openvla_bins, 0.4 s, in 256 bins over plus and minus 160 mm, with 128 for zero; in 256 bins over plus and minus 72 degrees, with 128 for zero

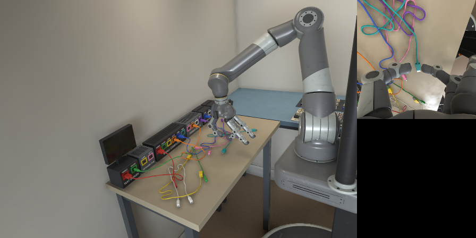R 221 84 1230, 16 92 37, 78 11 -62, 22, tips 0 -24 157, 30 125 157, 0 21 160, -30 120 161. Base. Camera 653, -13 -91 -40

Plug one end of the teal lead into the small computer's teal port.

136 152 138 127 123 126 33 128 129 128 128 128 128 128 127 128 128 126 130 128 128 128
